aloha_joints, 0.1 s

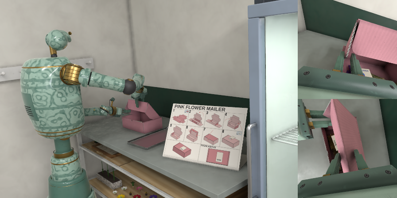R joints 69 27 -72 78 96 -80 -22, 569 -97 181, 23 34 -91, 97 -2 23, 39. L joints 20 5 -48 83 -40 -56 92, 552 39 117, 97 -1 -23, 0 -100 3, 18. Torso joints 458. Base. Camera -662 -1779 635, 60 77 -20, 77 -63 -9
[0.341, 0.082, -0.842, 1.457, -0.701, -0.982, 1.614, 0.17, 1.210, 0.478, -1.260, 1.362, 1.670, -1.404, -0.384, 0.35, 0.458, 0.000, 0.000, 0.000]

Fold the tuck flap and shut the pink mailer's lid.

[0.274, 0.103, -0.840, 1.566, -0.687, -1.023, 1.574, 0.17, 1.207, 0.475, -1.261, 1.352, 1.672, -1.404, -0.389, 0.34, 0.458, 0.000, 0.000, 0.000]
